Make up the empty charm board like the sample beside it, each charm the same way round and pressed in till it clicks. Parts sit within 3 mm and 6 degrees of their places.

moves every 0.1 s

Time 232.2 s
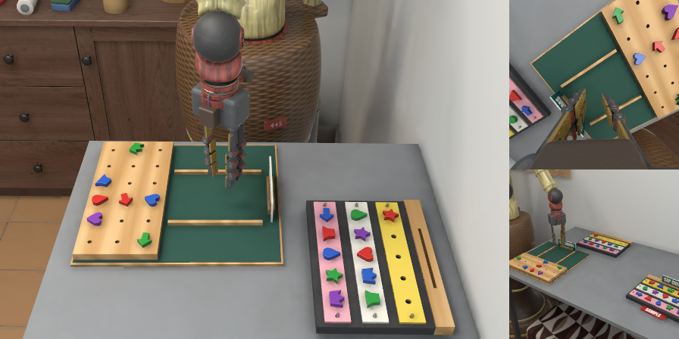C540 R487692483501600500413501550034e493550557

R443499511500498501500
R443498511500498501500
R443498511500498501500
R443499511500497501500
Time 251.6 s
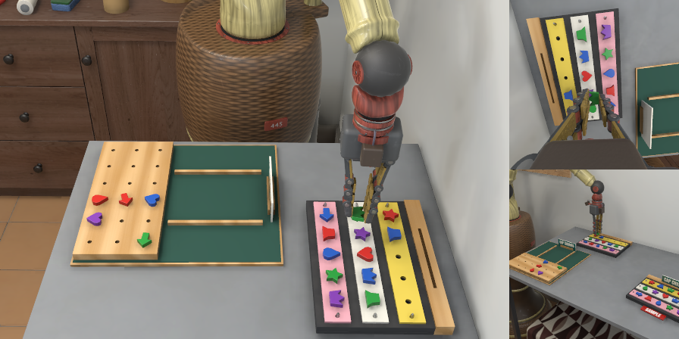C540 R548690455499600500400499507020e523565538

R543506475499496499500
R533516480499496499500
R520522488499497499500
R509522495
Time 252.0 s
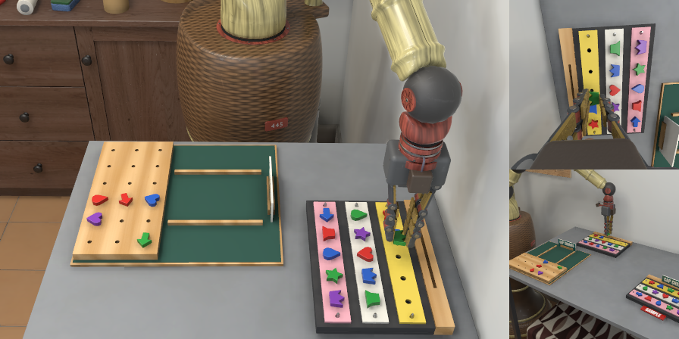C540 R565694445499600500400499502020e531576530

R501515499
hold
R498500501500500500500
hold
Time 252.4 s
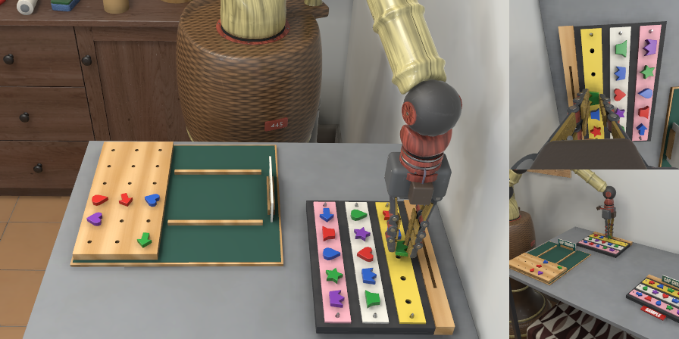C540 R566700444500600500400500501020e532578529

hold
R499500500
R498502501500499500500
R498504501
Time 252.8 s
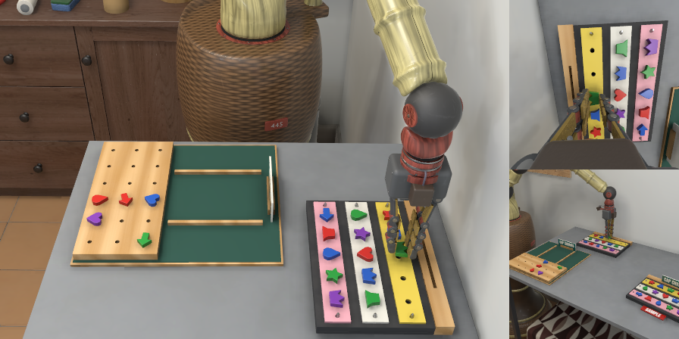C540 R566701444500600500400500501020e532579529

R499504501
R499504501
R499504501
hold
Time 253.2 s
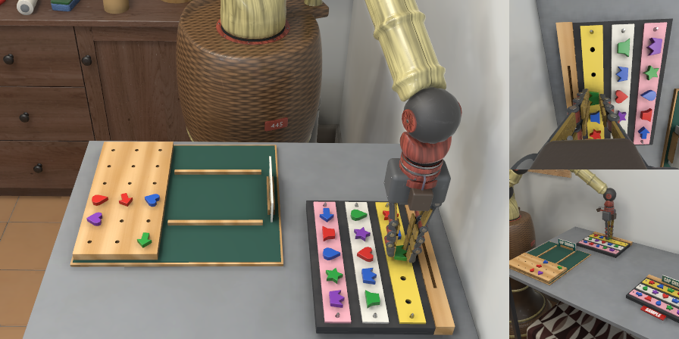C540 R566703444500600500400500500020e533580528

R498500501
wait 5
R498498501
hold
hold
R498501501
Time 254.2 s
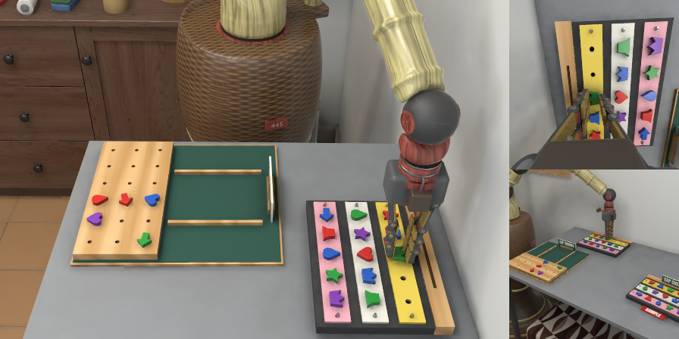C540 R566704444500600500400500500020e533580528

R498505502
R498509502
R497513503
R497516503
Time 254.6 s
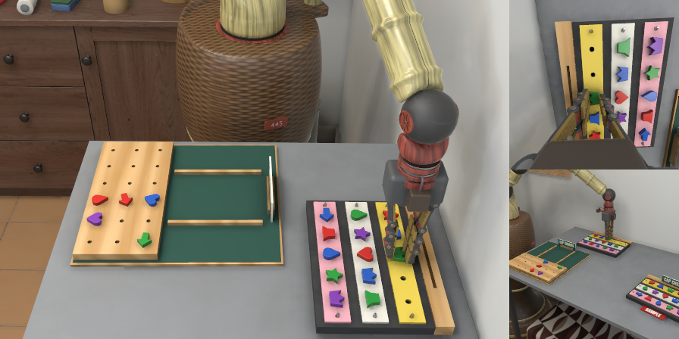C540 R566704444500600499400500500020e533581528

R497518504
R497514503
R497510503
R498505502
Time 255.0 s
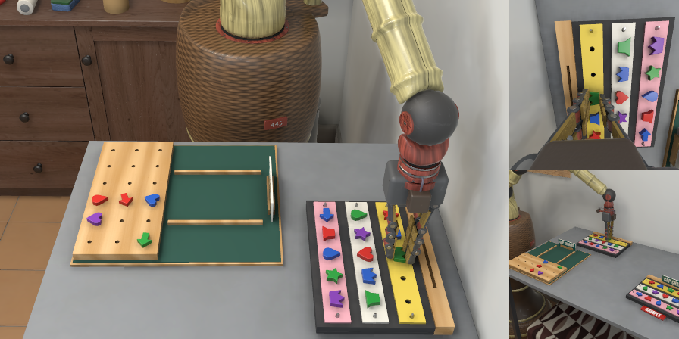C540 R566704444500600500400500500020e533582527

R498500501
R498499501
hold
hold
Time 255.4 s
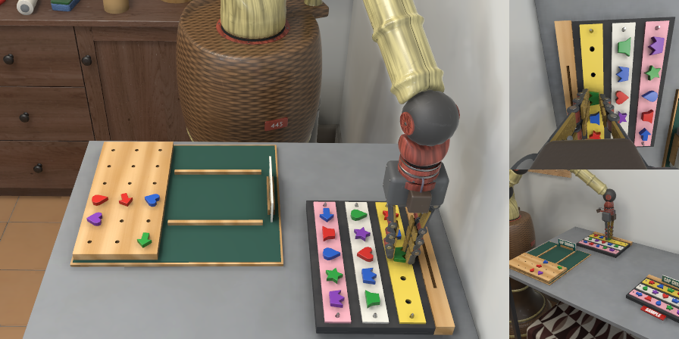C540 R566704444500600500400500500020e533581528

R498497502500500500500
hold
hold
hold
R498498502500500500500
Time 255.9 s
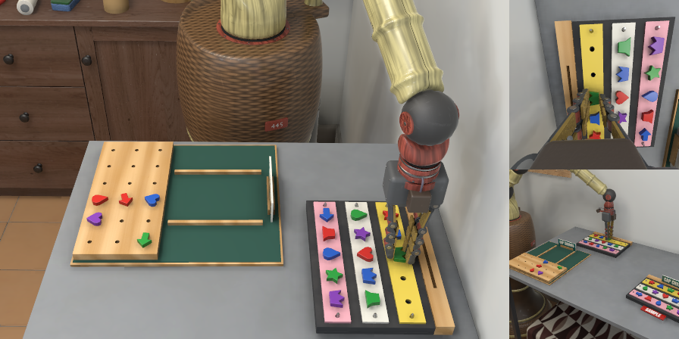C540 R566704444500600500400500500020e532580528

hold
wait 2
R499498502500500500511
hold
hold
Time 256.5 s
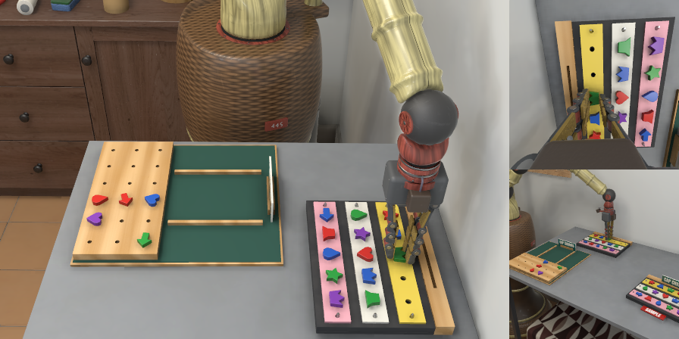C540 R566704444500600500400500500020e532580528

hold
R499498500
hold
R498497500
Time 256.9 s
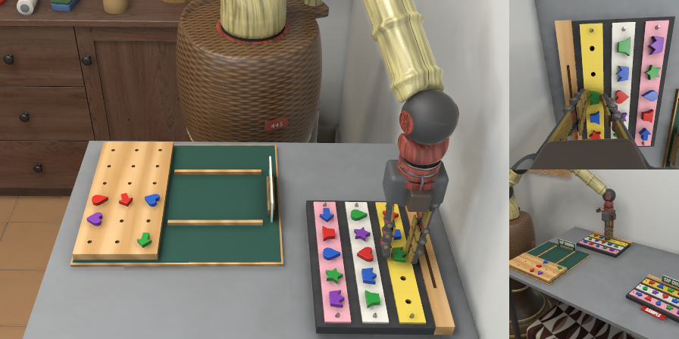C540 R566704444500600500400500500031e532580528

R498494500
R498489501
R497482501500498500500
R491477503500496500500
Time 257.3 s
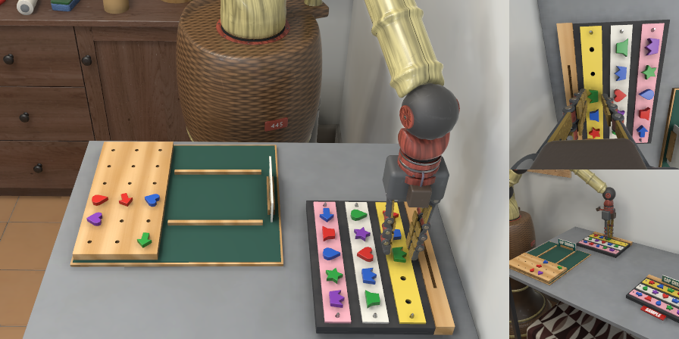C540 R566702444500600500400500500031e532578529

R474476508500494500500
R456480513500492500500
R445487516500490500500
R442494517501490500500
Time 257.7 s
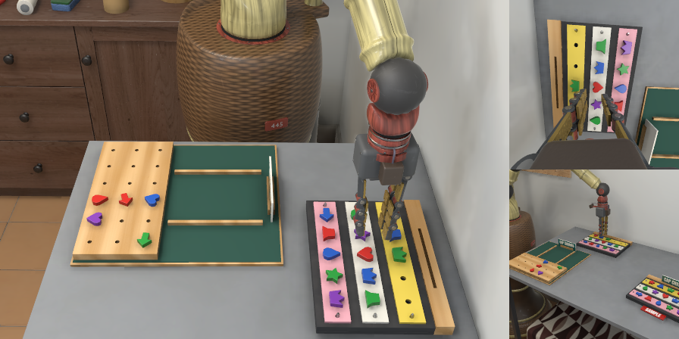C540 R550693448500600499401500488031e523569535

R443499517501490501500
R443499516500490501500
R443499517500490500500
R443498517500491500500
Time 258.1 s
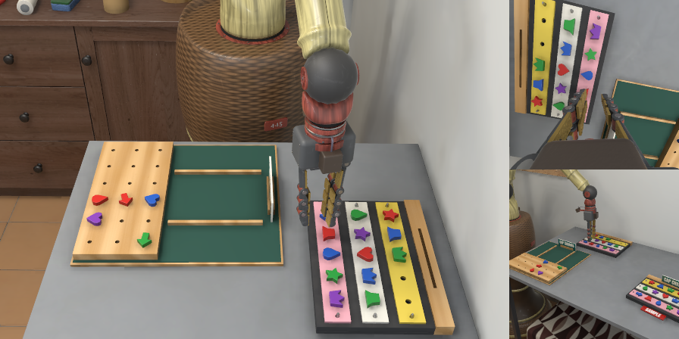C540 R526693455501600499404500474031e512562539

R443498518501491501500
R443499518501490501500
R443498517500490501500
R443498517500490501500
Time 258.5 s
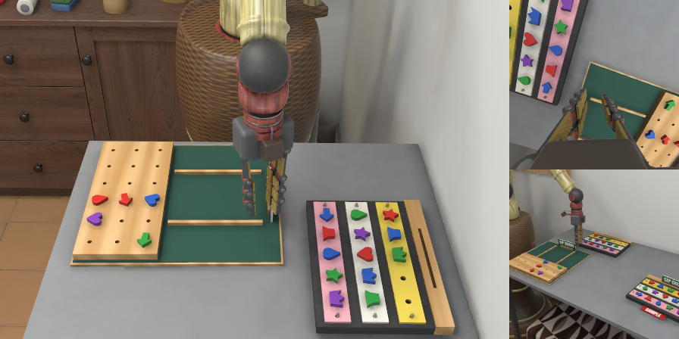C540 R502693462501600500408500460031e500558544

R443498518500490501500
R443498517500490501500
R444499517500491501500
R444498517500491501500
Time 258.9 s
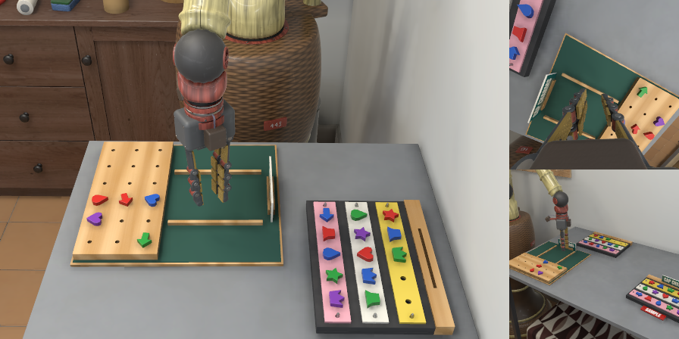C540 R478693469501600499415500448031e489556548

R444498518500490501500
R444498518500490501500
R444499518501490501500
R446500517501491501500
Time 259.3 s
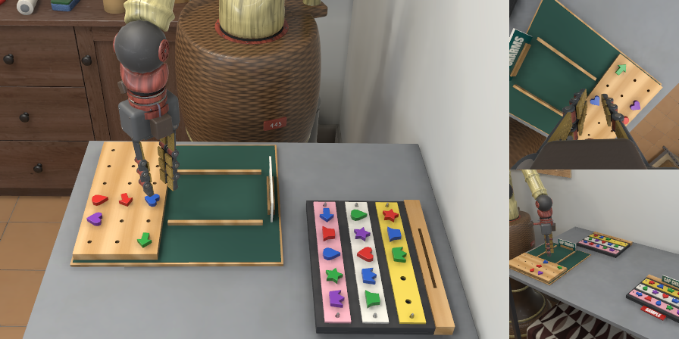C540 R454693476501600500423500436031e479556551

R453505514500491501500
R463510512500491501500
R480515507
R494516503
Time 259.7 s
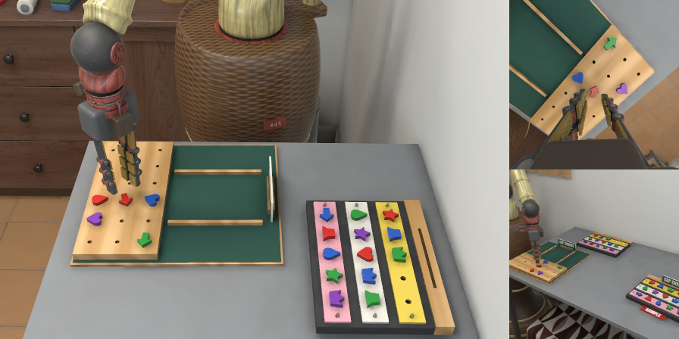C540 R439696480501600500431500428031e471559551

R502511501
hold
hold
hold
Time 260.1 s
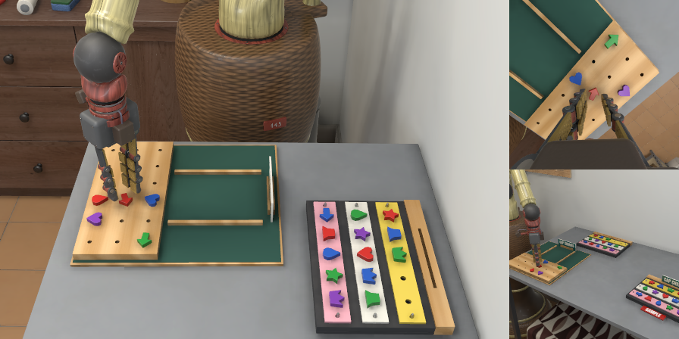C540 R439700480500600500431500428031e470560550

hold
hold
R502498501
R502498501
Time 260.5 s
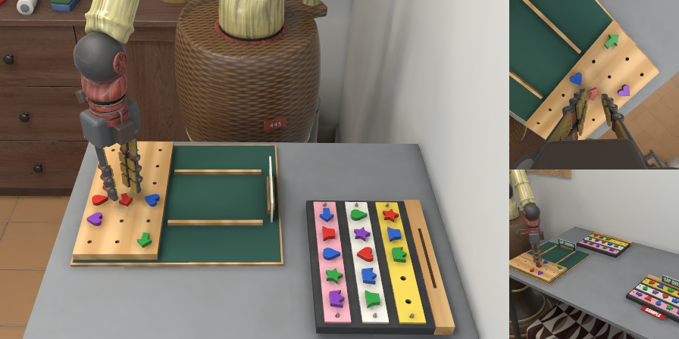C540 R439700480500600500431500428031e470560550

R502498501
hold
hold
R500499501
R501503501500499500500
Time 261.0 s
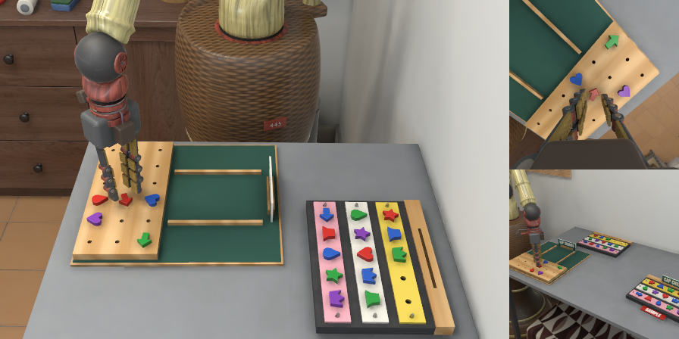C540 R439701480500600500431500428031e470560550

R501508501
R501510501
R501508501
R501503501
